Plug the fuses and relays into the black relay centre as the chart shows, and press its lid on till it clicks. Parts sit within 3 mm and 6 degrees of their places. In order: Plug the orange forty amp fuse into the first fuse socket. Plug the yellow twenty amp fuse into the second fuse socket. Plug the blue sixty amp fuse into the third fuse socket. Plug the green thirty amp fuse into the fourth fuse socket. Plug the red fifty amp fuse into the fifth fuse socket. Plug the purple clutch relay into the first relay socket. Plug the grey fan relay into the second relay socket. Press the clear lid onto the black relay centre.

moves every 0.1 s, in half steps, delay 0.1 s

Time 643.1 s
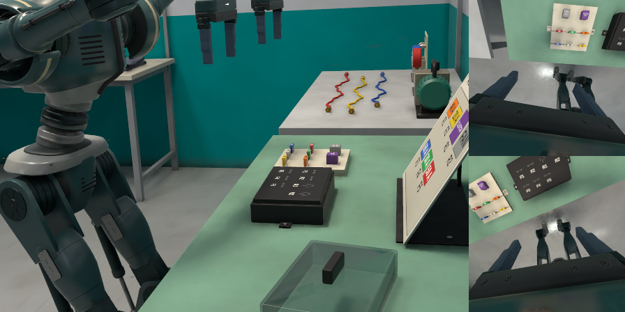C515 R487542596501600500461500408110e441503538 L519542684501600500460500408110e467490739

hold
B501499499
B503496498
B506491495
B509486492
B512482490
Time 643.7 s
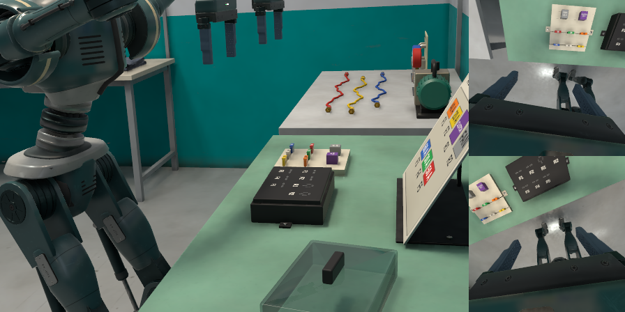C515 R487542593501600500460500408110e441503533 L520542680501600500459500409110e469490734

B515479488
B518475485
B520471483
B523468481
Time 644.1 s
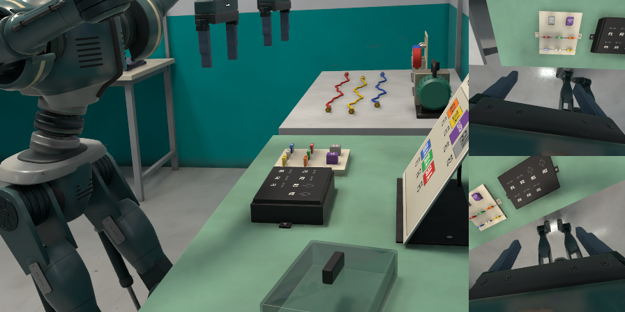C515 R487542581501600500457500410110e440503524 L523542667501600500456500410110e473490723

B524466481
B525463479
B526462478
B527460477
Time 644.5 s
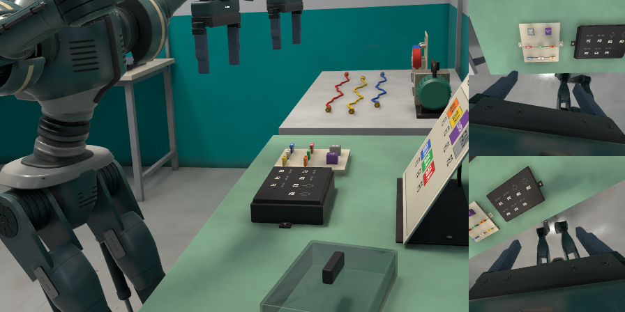C515 R487542558501600500452500412110e436503504 L528542642501600500451500413110e481490702

B528460477
B527460477
B527460477
B527461477
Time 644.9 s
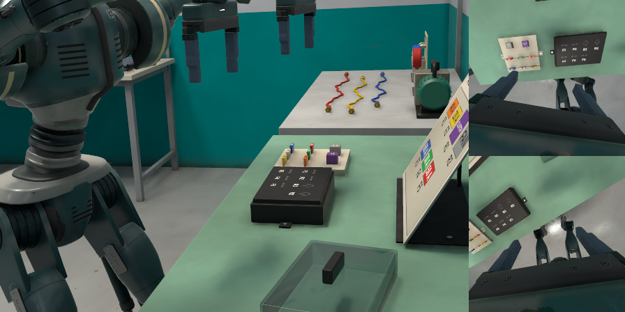C515 R486542532501600500447500415110e431503482 L532542613501600500446500416110e489490675

B526462478
B524465479
B523467481
B522469482
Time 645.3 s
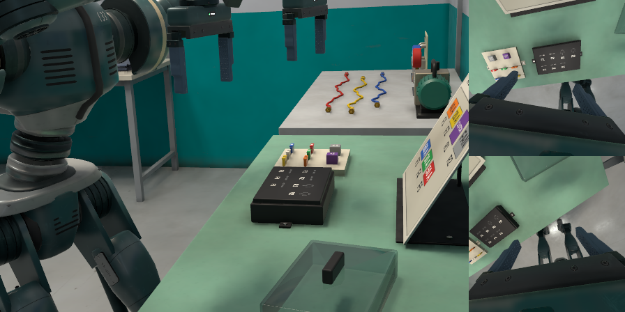C515 R482542505501600500441501420110e423503456 L533542582501600500440500420110e496490645

B520472484
B517476486
B513481489
B511484491
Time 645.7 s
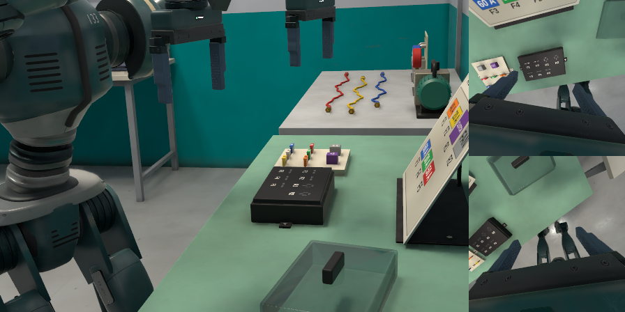C515 R479542488501600500437501422110e419503445 L533542564501600500437501423110e498490631

B508488493
B505493496
hold
hold
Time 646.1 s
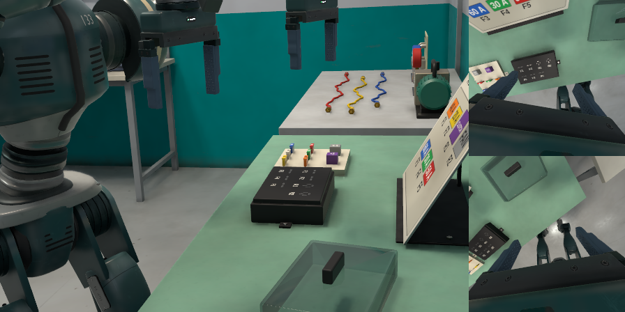C515 R477542481501600500436501423110e416503438 L533542555501600500435500424110e499490623

hold
hold
hold
hold
